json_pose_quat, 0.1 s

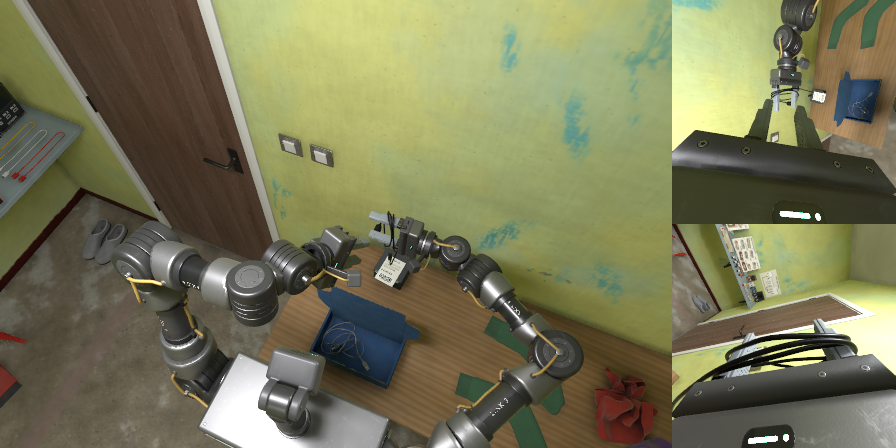R 549 23 727, 0 100 -1, 0 1 100, 79. L 371 -9 919, 67 -32 -67, -65 18 -74, 31. Base. Camera -61 -196 1793, 46 25 -85, 41 -91 -5
{"right": {"position": [0.549, 0.023, 0.727], "rotation": [0.001, 0.003, 0.709, 0.705], "gripper": 0.079}, "left": {"position": [0.371, -0.009, 0.919], "rotation": [0.197, -0.533, 0.741, -0.357], "gripper": 0.031}, "base": [0.000, 0.000, 0.000]}

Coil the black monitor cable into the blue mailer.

{"right": {"gripper": 0.080}, "left": {"position": [0.368, -0.012, 0.923], "rotation": [0.190, -0.536, 0.739, -0.362], "gripper": 0.050}}
